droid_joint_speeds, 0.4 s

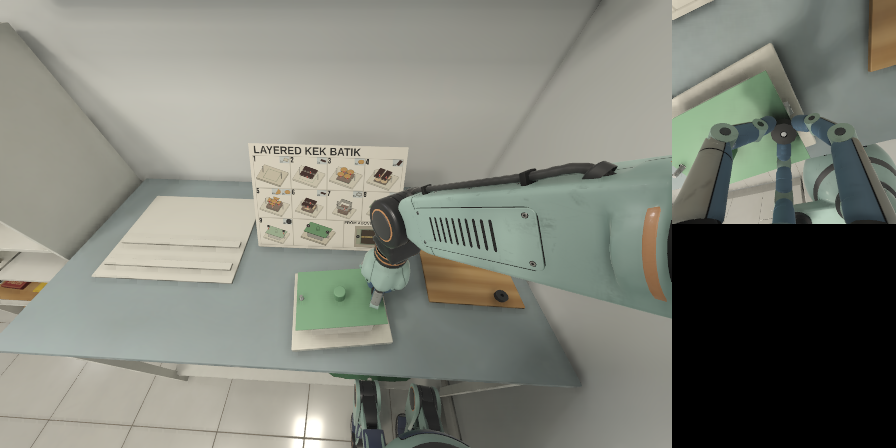R joints -26 -5 129 -7 47 167, 282 136 908, 0 0 -100, -73 -68 0, 23, tips 0 -19 146, 17 9 146, -18 11 146. Torso joints 154. Base. Camera 59 216 1400, 64 5 -76, 8 -100 0

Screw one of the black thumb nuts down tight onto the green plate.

[0.01, 0.00, 0.00, 0.02, 0.00, -1.82, 0.77, 0.000, -0.024, 0.006, 0.025, 0.009, 0.007, -0.024, 0.014, 0.007, 0.000, 0.000, 0.000, 0.000]
